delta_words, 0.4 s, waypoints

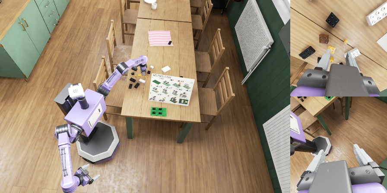R -301 1348 268, 41 77 50, 77 0 -64, 94. L 34 1607 1365, 0 100 -1, 31 -1 -95, 51. Base. Camera 2431, 3 84 55, 100 -4 0

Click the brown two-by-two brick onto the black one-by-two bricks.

L right 2 down 20 away 66 ccw 2 B500500500
